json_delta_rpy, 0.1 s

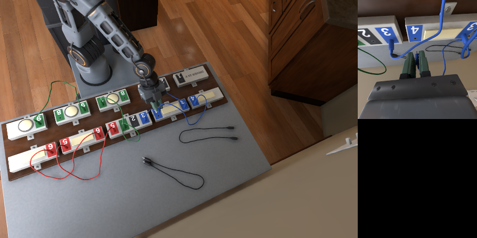R 404 191 92, 48 8 -87, -16 99 0, 11. Base. Camera 774 31 867, -33 26 -91, 41 91 11

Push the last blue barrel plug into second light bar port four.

{"arm": {"position": {"x": -0.1, "y": 0.1, "z": -4.6}, "grip": 0.00}}
